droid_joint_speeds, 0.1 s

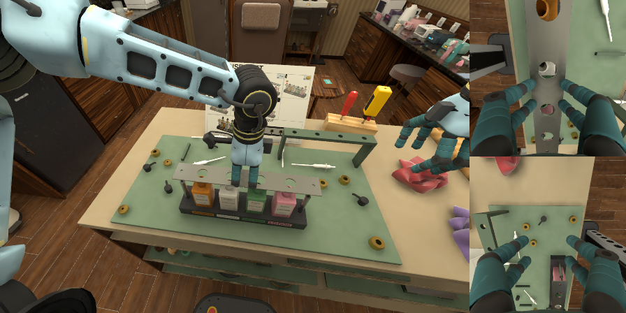R joints 142 66 -128 101 -69 97 30, 442 -348 258, 0 1 -100, -100 -1 0, 55, tips 19 -36 131, 19 35 131, -19 35 131, -19 -35 131. L joints 132 14 -121 106 -52 66 71, 399 18 179, 1 0 -100, 100 0 1, 34, tips 19 25 130, 19 -26 130, -19 -25 131, -19 25 131. Torso joints 697. Base. Camera 131 9 545, 66 9 -74, 13 -99 0

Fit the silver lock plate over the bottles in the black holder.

[0.00, 0.00, 0.00, 0.00, 0.00, 0.00, 0.00, 0.50, 0.000, 0.000, 0.000, 0.000, 0.000, 0.000, 0.000, 0.000, 0.000, 0.000, 0.000, 0.000, 0.01, 0.01, 0.00, 0.04, -0.01, -0.01, 0.03, 0.83, 0.000, 0.000, 0.000, 0.000, 0.000, 0.000, 0.000, 0.000, 0.000, 0.000, 0.000, 0.000, 0.000, 0.000, 0.000, 0.00]
